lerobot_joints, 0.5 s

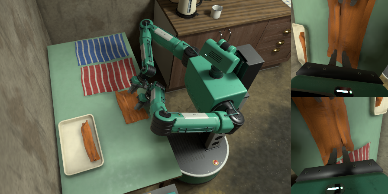R joints 93 65 -102 143 47 -77 -5, 480 -251 851, 59 1 -81, 81 -2 59, 18. L joints 109 -1 -111 115 65 -77 31, 475 -110 850, 58 -5 -81, -81 1 -58, 17. Torso joints 499. Base. Camera 721 729 2139, -20 -56 -80, -95 31 2
{"right_j1.pos": 93.1, "right_j2.pos": 65.5, "right_j3.pos": -101.9, "right_j4.pos": 142.5, "right_j5.pos": 47.0, "right_j6.pos": -76.6, "right_j7.pos": -5.3, "right_grip.pos": 16, "left_j1.pos": 109.1, "left_j2.pos": -1.4, "left_j3.pos": -110.6, "left_j4.pos": 114.9, "left_j5.pos": 64.6, "left_j6.pos": -77.0, "left_j7.pos": 31.1, "left_grip.pos": 15, "t1.pos": 498.8, "forward.pos": 0.0, "left.pos": 0.0, "turn_left.pos": 0.0}

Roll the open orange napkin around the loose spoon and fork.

{"right_j1.pos": 99.3, "right_j2.pos": 64.3, "right_j3.pos": -102.1, "right_j4.pos": 138.7, "right_j5.pos": 69.2, "right_j6.pos": -78.1, "right_j7.pos": -11.8, "right_grip.pos": 16, "left_j1.pos": 107.4, "left_j2.pos": 1.5, "left_j3.pos": -105.3, "left_j4.pos": 112.2, "left_j5.pos": 80.4, "left_j6.pos": -74.2, "left_j7.pos": 21.3, "left_grip.pos": 15, "t1.pos": 498.4, "forward.pos": -0.1, "left.pos": 0.1, "turn_left.pos": 0.0}
